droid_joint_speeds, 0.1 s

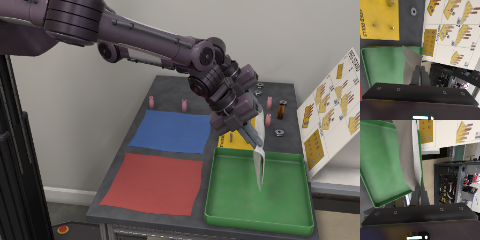R joints 94 28 -121 78 -38 -21 49, 697 -160 1030, 62 0 -78, 78 0 62, 2. L joints 33 -11 -28 67 30 -64 90, 697 14 1029, 62 0 -78, 78 0 62, 2. Torso joints 879. Base. Camera 654 -1038 1604, -14 85 -51, 99 16 -1

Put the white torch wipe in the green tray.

[-0.08, -0.06, -0.06, -0.38, 0.27, 0.13, -0.22, 1.00, 0.33, -0.07, -0.05, -0.57, -0.32, 0.34, 0.48, 1.00, 0.001, 0.000, 0.000, 0.00]
